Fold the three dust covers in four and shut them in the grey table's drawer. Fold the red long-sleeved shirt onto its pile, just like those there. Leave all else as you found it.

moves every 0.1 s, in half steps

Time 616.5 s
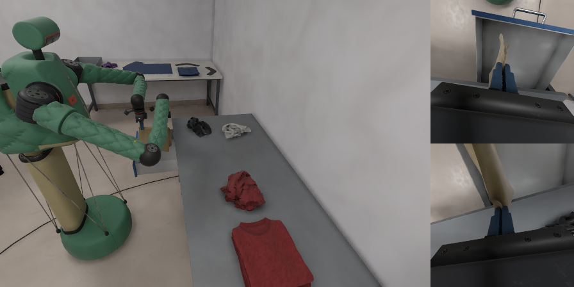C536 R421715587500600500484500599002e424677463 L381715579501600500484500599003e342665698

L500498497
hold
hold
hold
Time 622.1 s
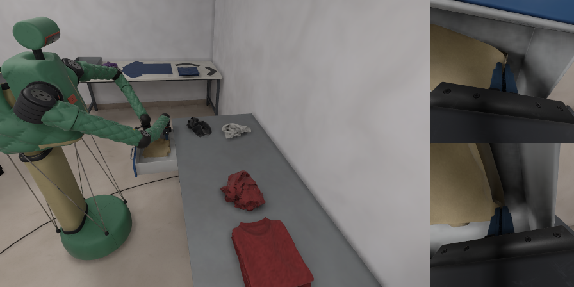C536 R406787652500600500484500599002e392702531 L367787645501600500484500599003e289664717

R496506513 L495506514
R497498503 L499500504
R500496497
hold
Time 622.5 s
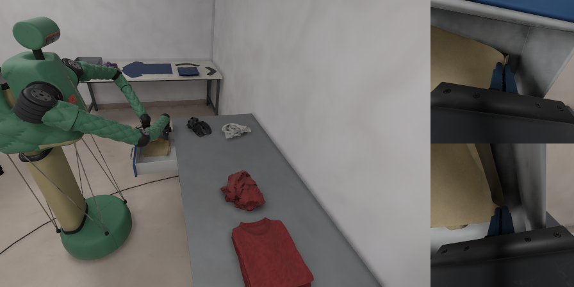C536 R406789655500600500484500599002e390702533 L366789647501600500484500599003e288663717

hold
hold
Re495490520
Re504478522
Re510470522
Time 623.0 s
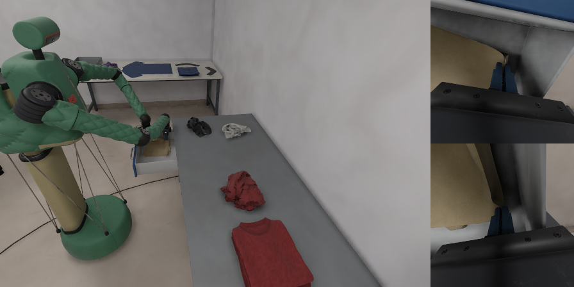C536 R406789655500600500484500599002e392700533 L366789648501600500484500599003e288663717

Re510470522
R500484492 L500484492
R502468483 L502468483e513492501
R504448471e529482480 L504448471
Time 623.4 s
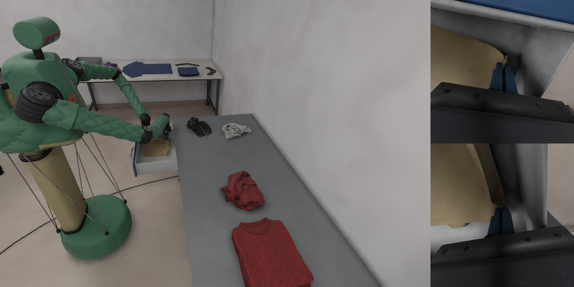C536 R406787654501600500484500599002e396696532 L366787646501600500484500599003e289662717

R508432464 L506434463
R508424458 L506426460
R508420458 L506422457
R506422460 L508424458
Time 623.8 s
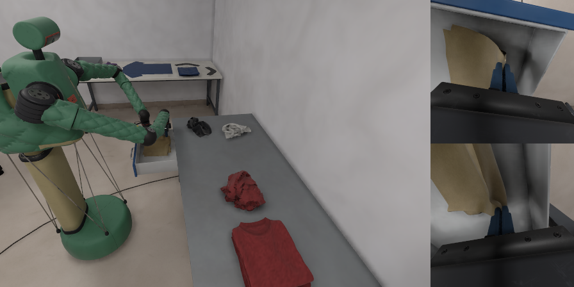C536 R408773647501600501484500599002e405691522 L368773639501600500484500599003e290659718

R508420461e532470470 L508422458
R505422467e530468478 L505422467
R503418476e526466486 L503418476
R499420489e517470499 L499420489
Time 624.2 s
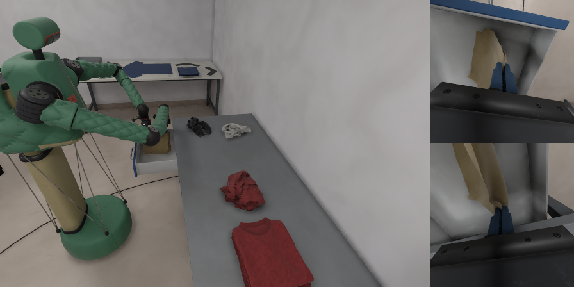C536 R409757640501600501484500599002e413685514 L369757632501600500484500599003e291656719

R497416500e513468512 L496418499
R496412507e511466518 L496414507
R495416509e508466524 L495416512
R496410513e511456526 L496412513
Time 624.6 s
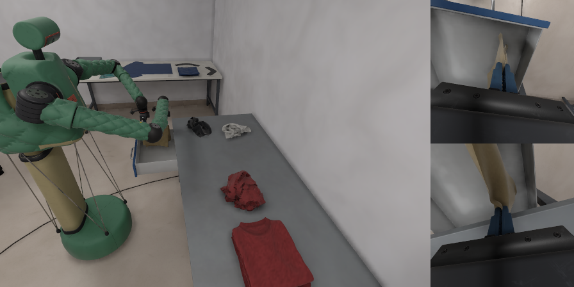C536 R409740641500600500484500599002e416678515 L369740634501600500484500599003e287648721

R495412514e514444529 L495412512
R494418516e510448531 L494420516
R493420520 L493420520
R489436530 L490436532
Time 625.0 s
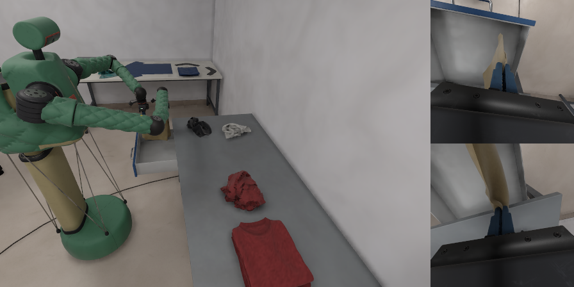C536 R408724645500600500484500599002e419668519 L368724637501600500484500599003e281641723

R490446544 L488448543
R484466560 L485468559
R483480570 L483480570
R479486578e458482589 L480486579
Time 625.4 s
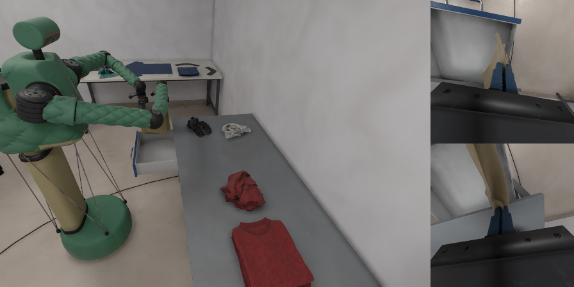C536 R405717657500600500484500599002e415664531 L365717649501600500484500599003e268633724

R480490579e454480590 L479490580
R480488579 L479490580
R480490576 L480490576
R482490565 L482490565
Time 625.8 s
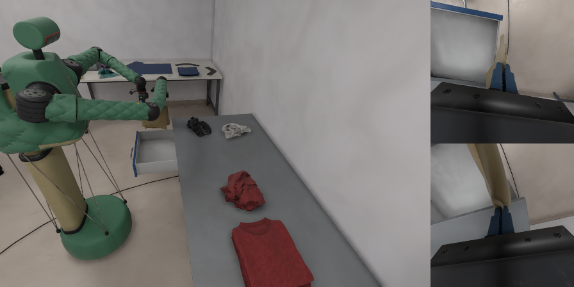C536 R402715674500600500484500599002e407660547 L362715666501600500484500599003e254626723

R487494547 L487494547
R493496526 L492494527
R496496507 L496496510
hold
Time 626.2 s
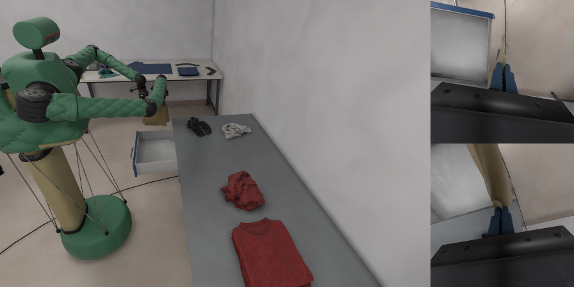C536 R400715681500600500484500599002e402659553 L360715673501600500484500599003e249623722

hold
hold
hold
hold
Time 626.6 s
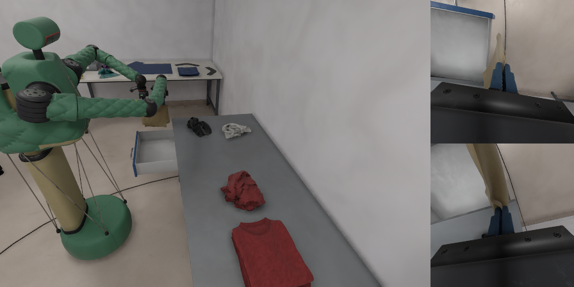C536 R400715681500600500484500599002e402659553 L360715673501600500484500599003e249623722

hold
hold
hold
R498508496 L500508494
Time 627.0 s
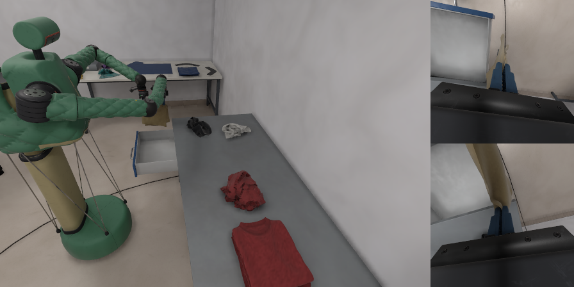C536 R400715681500600500484500599002e402659553 L360715673501600500484500599003e249623722

R500522494 L501522493
R501540490e485516511 L501540490
R502548489 L501550487
R502554483 L502556483
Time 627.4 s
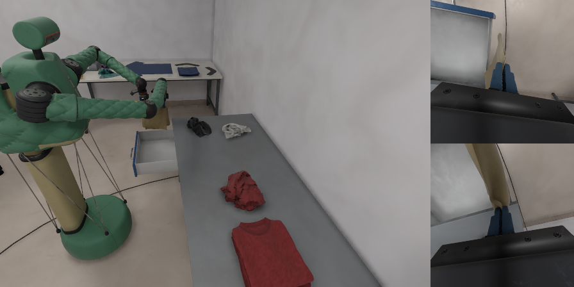C536 R400722680500600500484500599002e402662552 L360723672501600500484500599003e253626723

R503554479 L503554479500500500500
R504554474 L503552476
R503552473 L503552473
R503552470e494526492 L505550470
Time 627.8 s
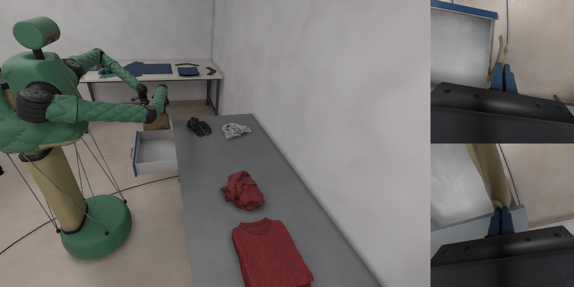C536 R401734676500600500484500599002e402669548 L361734668500600500484500599003e259631723

R505548467 L507548466
R508542461 L506544463e548530500
R506542457 L508544458
R509542457 L509540457
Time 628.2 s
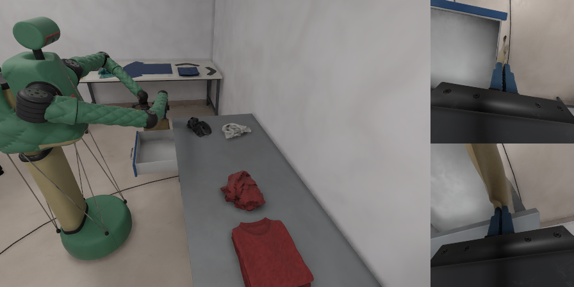C536 R403745668500600500484500599002e404674542 L363744660501600500484500599003e267637724

R508540458 L506542457
R507540456 L507540456
R507538453 L506538454
R510532450e507518474 L509532451
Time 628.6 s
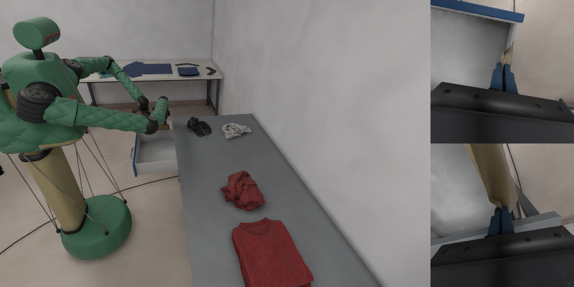C536 R405753660500600500484500599002e406679534 L365753652500600500484500599003e276644723

R511528448e510514471 L511528448
R511524446 L512524444
R510522444 L510522444
R511522443 L511520443
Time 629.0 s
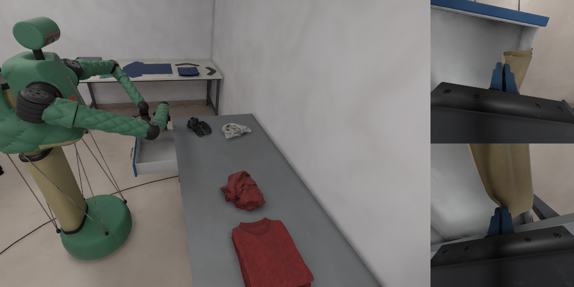C536 R407759649500600500484500599003e410682524 L367759641500600500484500599003e285652721

R511522443 L511522443
R510522444e509512463 L511522443
R512522441e511510461 L511522443
R511520446e508510464 L511522446e551534482
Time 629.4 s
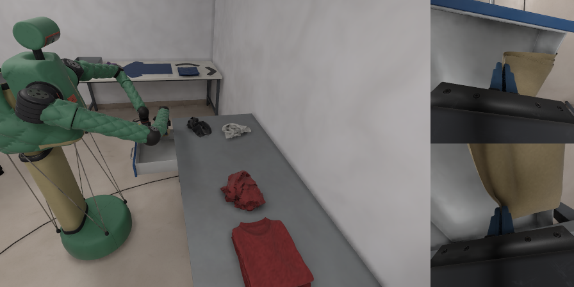C536 R410764638500600500484500599003e413685513 L370764630500600500484500599003e294660717

R512524444 L511524443
R510528447 L510526447
R509532451 L509532451
R507536456 L507538456
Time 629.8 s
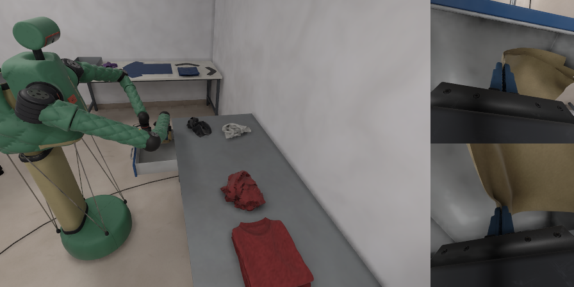C536 R412770628500600500484500599002e415688504 L372770620500600500484500599003e303668713

R509542457 L508542458
R508544458e495518482 L507542456
R508544461e493516483 L508544458
R508544464e492518485 L506546463
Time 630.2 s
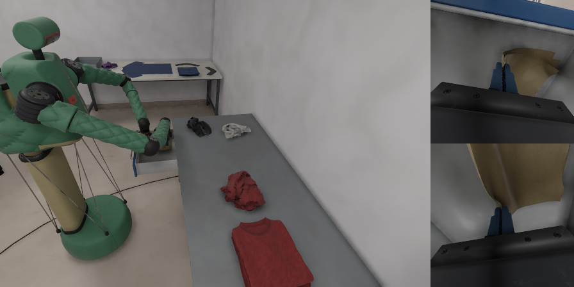C536 R414780620500600500484500599002e414691497 L374780611500600500484500599003e310676708

R505546464 L507546466
R504538471 L504538471
R503528479 L502526480
R501512487 L499514489
